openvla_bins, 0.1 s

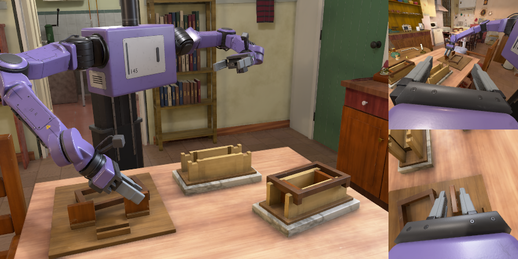R -147 163 904, 69 59 42, 30 30 -91, 32. L 123 -234 1303, -58 34 -74, -79 -1 62, 94. Base. Camera 1311, -3 -95 -32

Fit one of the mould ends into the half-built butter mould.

128 128 128 128 128 128 1 128 128 128 128 128 128 255 128 128 128
